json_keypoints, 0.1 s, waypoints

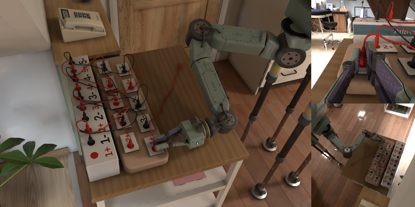R 826 211 64, 99 3 -10, 3 -100 3, 10. Base. Camera 1041 749 920, -23 -62 -75, -95 30 4
{"arm": {"points": [707.1, 207.3, 75.8, 826.0, 225.3, 63.8, 826.9, 195.8, 64.7]}, "base": [0.0, 0.0, 0.000]}

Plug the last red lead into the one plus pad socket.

{"arm": {"points": [707.1, 207.1, 75.3, 826.2, 220.5, 63.9, 826.8, 200.5, 64.6]}, "base": [0.0, 0.4, 0.000]}
